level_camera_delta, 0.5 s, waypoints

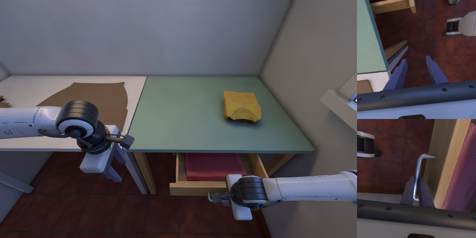R 196 649 167, 0 99 15, 0 -15 99, 12. L -201 459 213, 0 100 5, 0 5 -100, 52. Base. Head 3 45. Camera 1361, 0 71 71, 100 0 0

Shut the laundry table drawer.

R500499618516501501488 L500500500500500500500 B500500500 E500500
